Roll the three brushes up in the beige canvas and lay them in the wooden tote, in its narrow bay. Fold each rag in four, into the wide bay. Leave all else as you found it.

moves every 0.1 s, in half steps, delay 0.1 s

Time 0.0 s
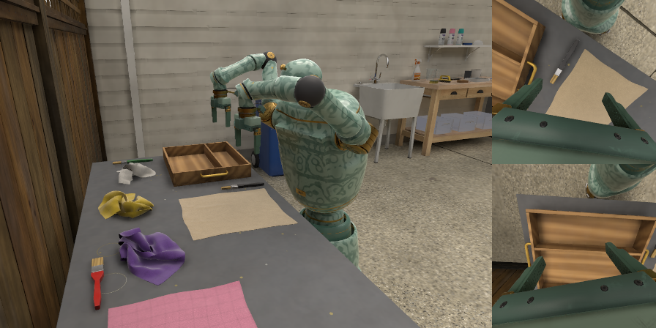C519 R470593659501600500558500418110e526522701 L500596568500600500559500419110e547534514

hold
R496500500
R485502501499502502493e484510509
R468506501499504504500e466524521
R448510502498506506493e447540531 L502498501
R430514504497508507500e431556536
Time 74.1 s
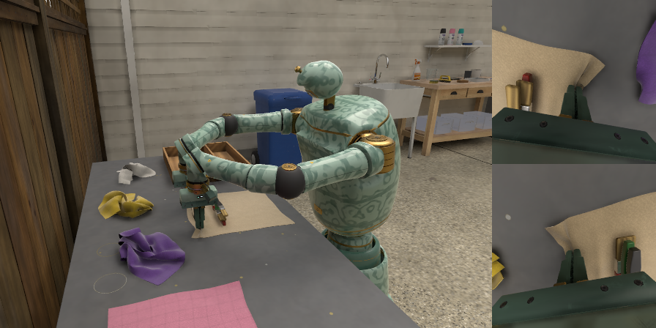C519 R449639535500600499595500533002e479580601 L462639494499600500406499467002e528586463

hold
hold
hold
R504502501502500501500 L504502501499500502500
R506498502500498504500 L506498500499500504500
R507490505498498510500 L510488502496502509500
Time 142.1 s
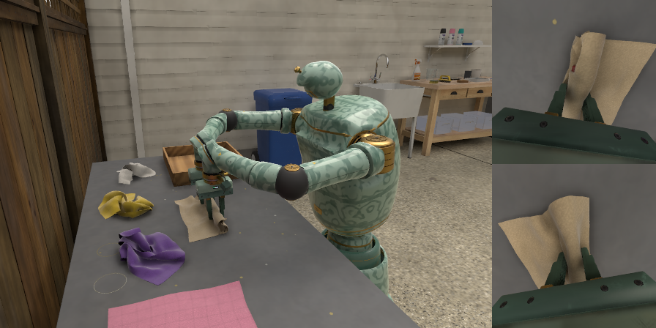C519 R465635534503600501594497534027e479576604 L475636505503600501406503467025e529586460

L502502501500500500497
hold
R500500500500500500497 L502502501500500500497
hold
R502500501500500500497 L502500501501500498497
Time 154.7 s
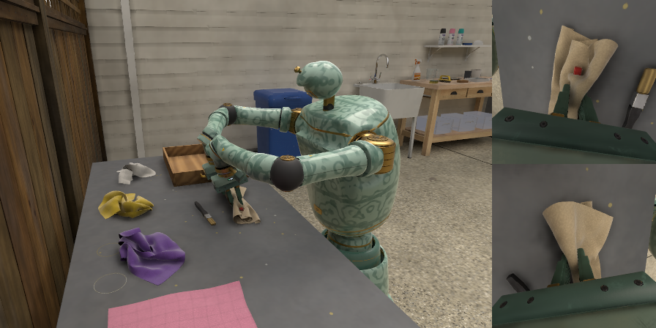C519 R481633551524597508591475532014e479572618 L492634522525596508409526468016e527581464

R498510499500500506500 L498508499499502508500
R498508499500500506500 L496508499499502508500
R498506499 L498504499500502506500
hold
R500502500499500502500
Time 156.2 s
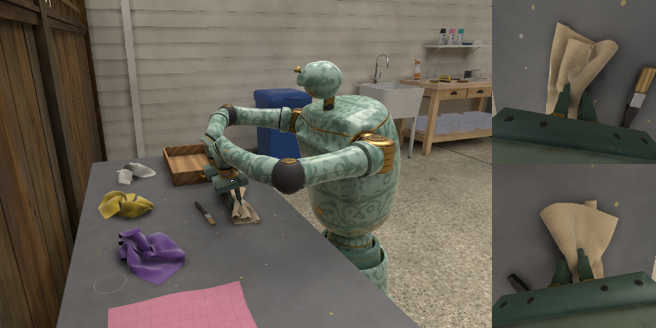C519 R481635551520598507592479533014e479573618 L491636521519598507408521468016e528582463

L502500501
R500500500500500500526 L502500501502502501524
hold
hold
R503500499 L504500501
hold
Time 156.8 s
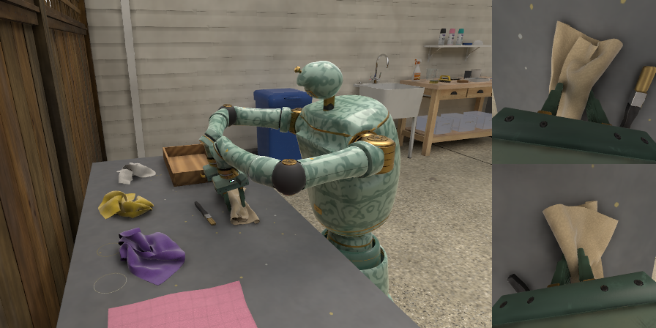C519 R481635551520598507592479533014e479573618 L491636522519598508407520469040e528583463

L502498501
hold
L500498500500498500497
hold
R500494500 L501496498
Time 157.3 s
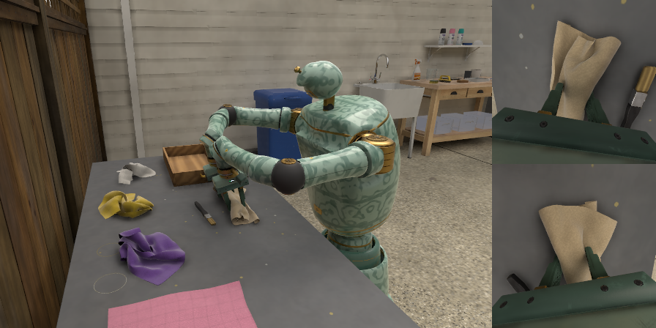C519 R481635551520598507592479533040e479573618 L491636522519598508407521468040e528582463

R500490500499500502500 L501490498500500500503
R499478502499500504500 L501478496497500501500
R500466506498500506500 L501464496496500505500
R498456510497500507497 L505454493497500507500
R501450515497500507496 L509450488497498507500
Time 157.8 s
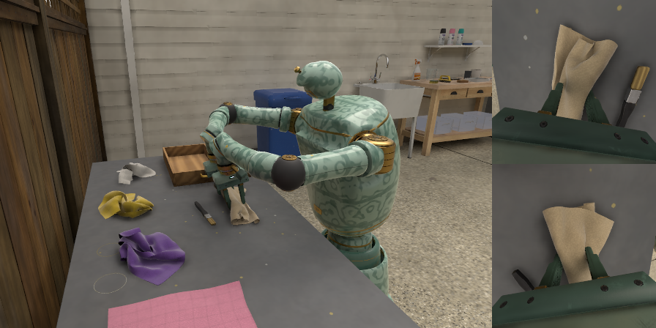C519 R480631551518598506593481533040e479571619 L491631521518598506407519468040e528579463

R502450522496502509500 L516450480496498509500
R506456534496500509500 L524454477495500509500
R509462544496500509500 L532460472497500507496
R509466548499500508500 L537466469497500507500
R511466551499500508496 L538468467497500507497
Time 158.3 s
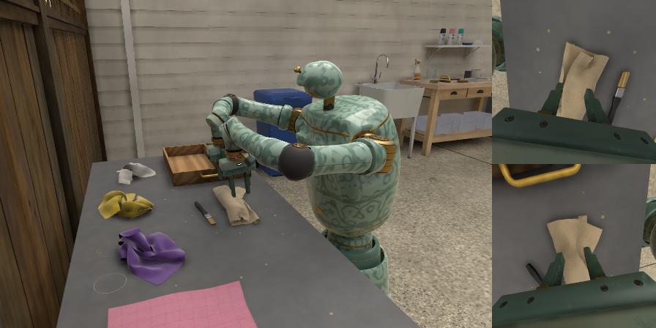C519 R481620558509600502594490533036e482563629 L496619516510599504406510467036e533570456

R513466552497500507500 L538466467497500507500
R511468551497500507500 L537468469497500507500
R511472545500500506500 L534472472497500507500
R509478533500500504500 L527478478496500505497
R504486523 L518484486
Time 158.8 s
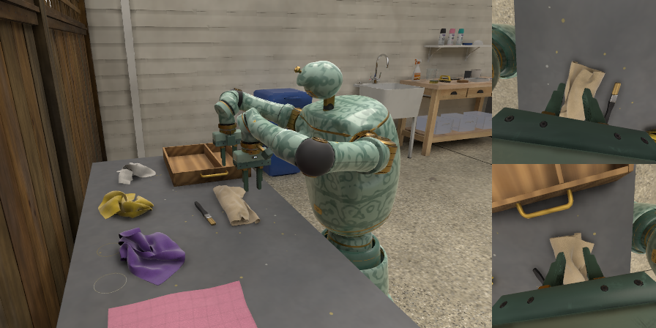C519 R483611571502600500594498533032e487559643 L505611508502600501406502466033e542563446

R501492513499500502497 L509492493499500502500
R502496505
L503498499
hold
hold
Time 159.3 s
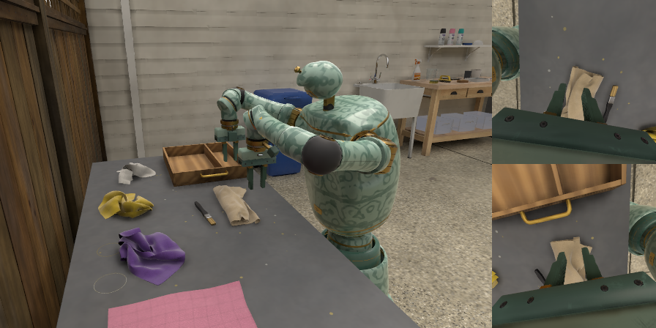C519 R484609574500600500594500533029e489559647 L508609506500600500406500466030e544562444

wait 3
R505506498
R509516493500500500497
R517532483
R522544476
R530558471
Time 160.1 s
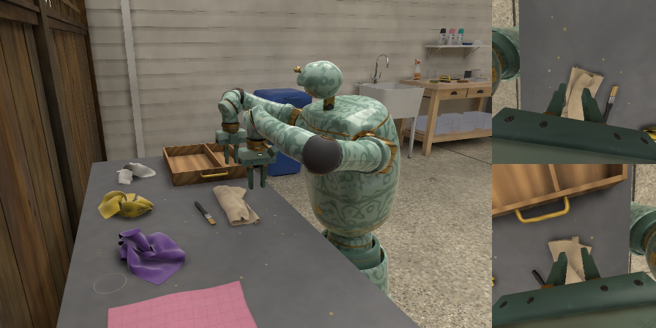C519 R486614572500600500594500533026e487561644 L508609506500600500406500466030e544562444

R534564468500500500496
R530562471
R524556475
R517548483
R512540492
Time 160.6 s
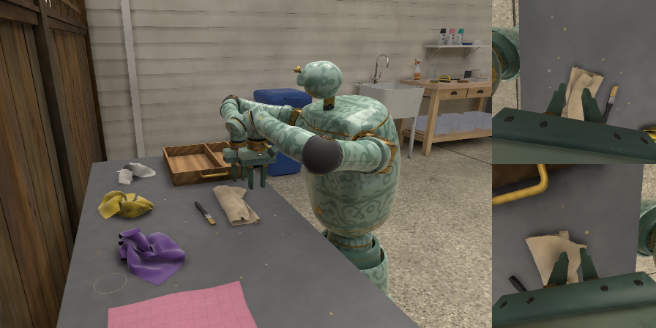C519 R493629565500600500594500533022e483567637 L508609506500600500406500466030e544562444

R505532498
R502526501
R500516500
R500508500
R500504500
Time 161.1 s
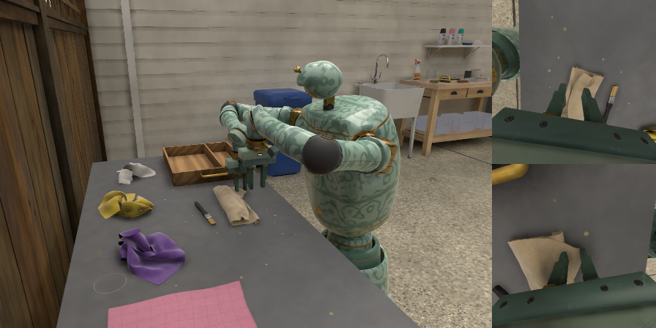C519 R494637564500600500594500533022e482573635 L508609506500600500406500466030e544562444

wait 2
R502498501
hold
R502500501
R502502501
R502504501
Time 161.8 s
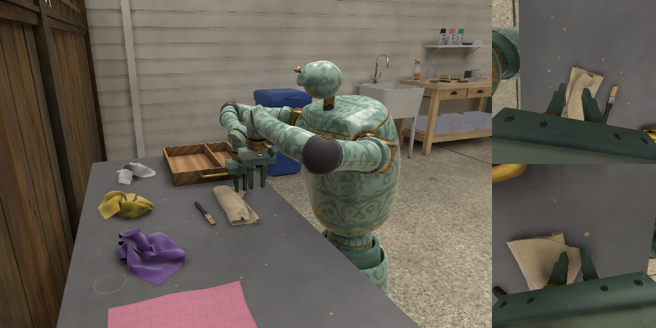C519 R494638564500600500594500533022e482573635 L508609506500600500406500466030e544562444

R500504500
R500504500
hold
hold
R500502500500500500494
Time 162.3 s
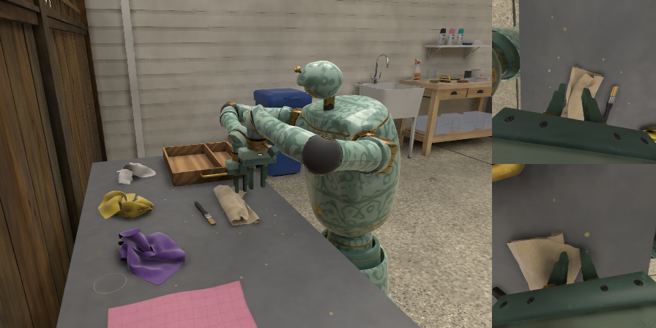C519 R494638564500600500594500533022e482574635 L508609506500600500406500466030e544562444

hold
R498504499500500500494
R498504499
R498502499500500500496
R496502499
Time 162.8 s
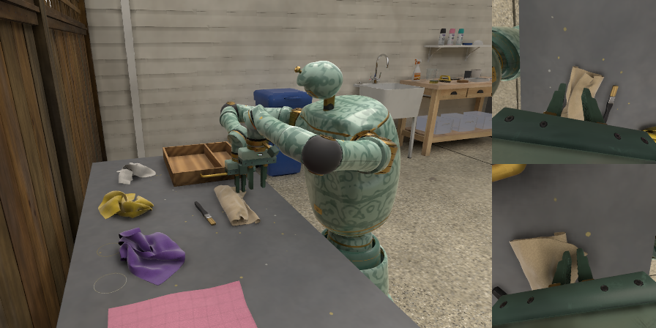C519 R493638564500600500594500533006e482574635 L508609506500600500406500466030e544562444

R494504500500500500497
R494504500
R494502498
hold
R498504499
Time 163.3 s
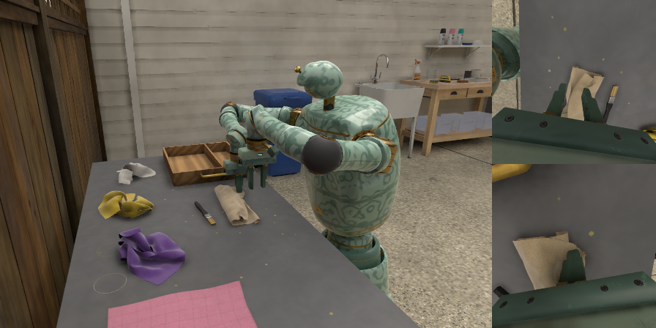C519 R492638563500600500594500533000e482574635 L508609506500600500406500466030e544562444

hold
hold
R500494500500502500508
R502488501500504500513
R502482501502510501500
R504480500502516501504
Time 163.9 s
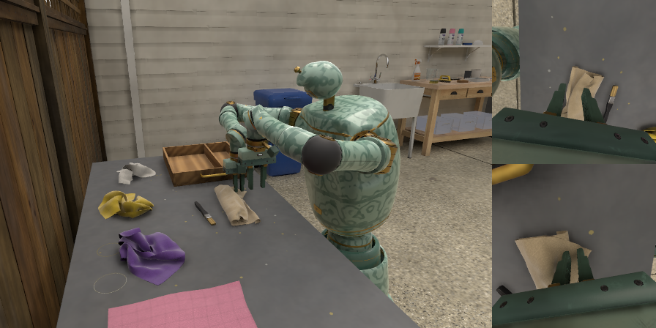C519 R492637563500600500595500531013e482573635 L508609506500600500406500466030e544562444

R503482499500524500500
R503488499500530500500
R502494501500534500500
R504498500501536498500
R504498500500536500500
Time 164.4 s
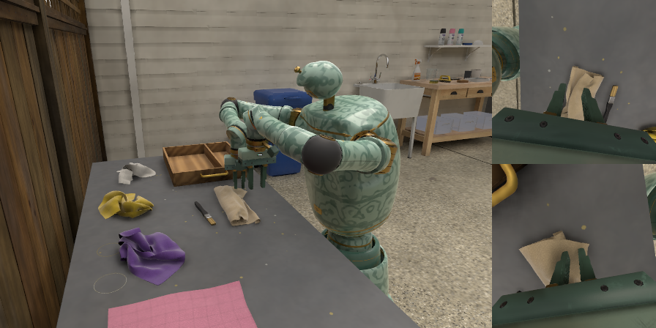C519 R493634563500600500600500506017e482568634 L508609506500600500406500466030e544562444

R503498499500536500504
R502498501500538500500
R502498501500538500500
R504498501500536500500
R504500500500536500500
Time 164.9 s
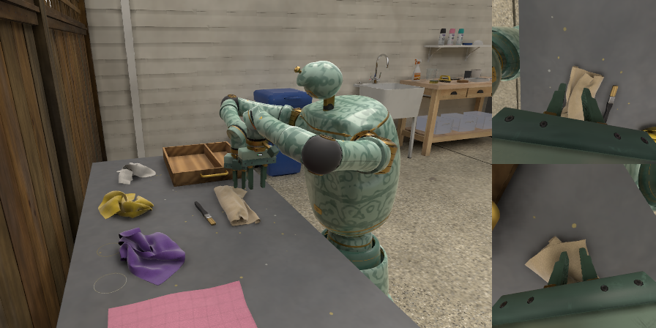C519 R493634563500600501595500469021e482565633 L508609506500600500406500466030e544562444

R503498499500536500500
R503498499500536500504
R504498501500538500500
R504498501500536500500
R502498501500536500500
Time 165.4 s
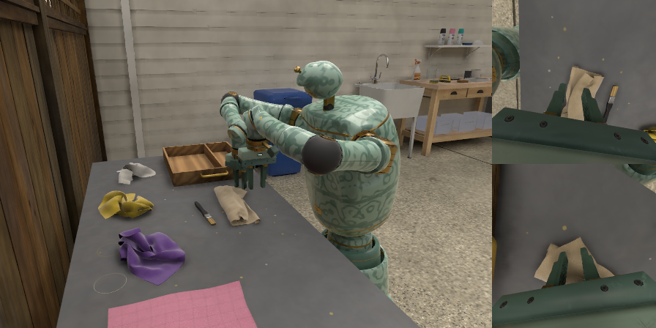C519 R494633563500600500580500439025e483562633 L508609506500600500406500466030e544562444

R503500499500536500500
R503500499500536500500
R504500500498534499503
R502506501498528499500
R502512501500522500500
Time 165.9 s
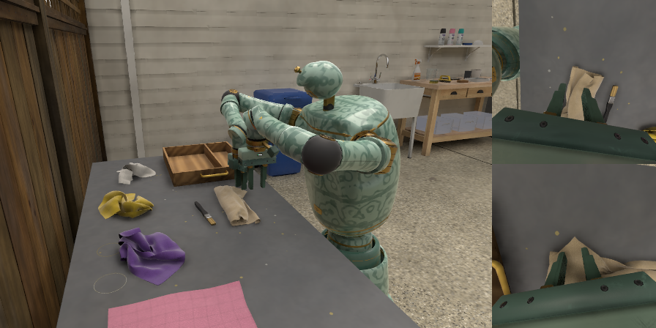C519 R494634563500600500559500419028e483560632 L508609506500600500406500466030e544562444

R502516501501514498500
R502518501500506500500
R500514500
R502510501500500500500
hold
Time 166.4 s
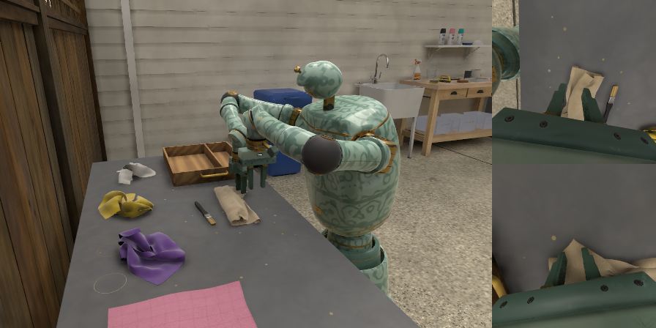C519 R494638563500600500552500414028e483561631 L508609506500600500406500466030e544562444

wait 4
R502502501
hold
R502502501
R500504500
hold
hold
hold
R502504501500500500493
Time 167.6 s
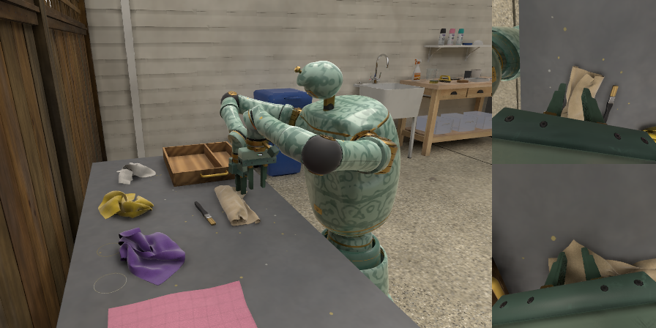C519 R494638563500600500552500414028e483562631 L508609506500600500406500466030e544562444

hold
hold
hold
R502502501501500498496
hold
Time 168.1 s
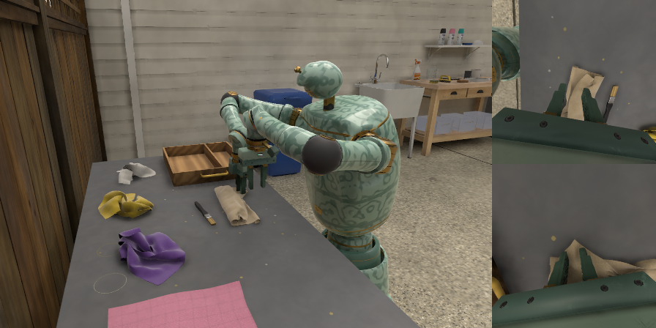C519 R494638563500600500552500414018e483562631 L508609506500600500406500466030e544562444

R503504499500500500495
hold
R502504501498500499495
hold
R502504501500500500497
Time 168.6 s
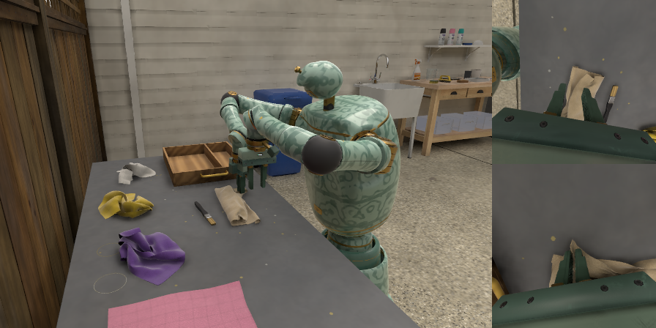C519 R494638563500600500552500414007e483562631 L508609506500600500406500466030e544562444

hold
hold
hold
R500504500501500498497
hold
hold
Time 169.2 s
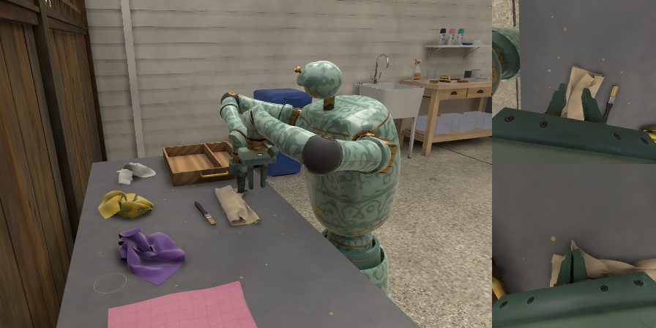C519 R494638563500600500552500414002e483562631 L508609506500600500406500466030e544562444

R500496500500500500504
R498492499
R496482499
R496472499
R494462498
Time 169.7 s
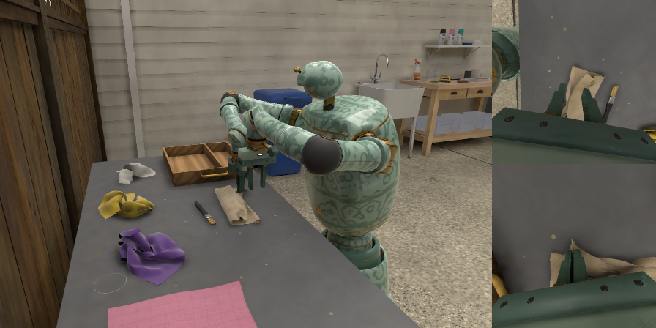C519 R494637563500600500552500414002e483560631 L508609506500600500406500466030e544562444

R493456497
R491454496500498500500
R491454496499498502500
R489454496499496502500
R489456496499494504500
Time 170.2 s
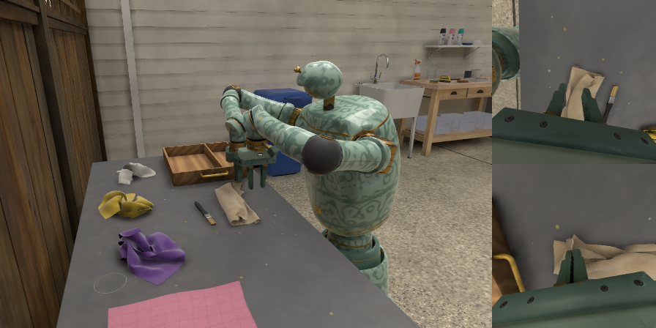C519 R492626562500600500552500415002e485554632 L508609506500600500406500466030e544562444

R485456494500492504500
R485456494500490506500
R483456494500490506500
R483458494497490507500
R483456494497490507500
